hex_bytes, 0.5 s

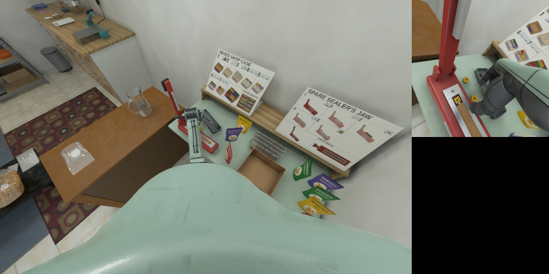R -70 786 595, -1 100 0, 20 0 98, 36, tips 20 18 149, 20 94 150, 8 53 89, -13 48 79. Camera 1644, 0 86 51, 100 0 0

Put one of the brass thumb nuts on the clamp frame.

938A4F8698157FB3A0CED7FF8607F48017827F4800800800800800800
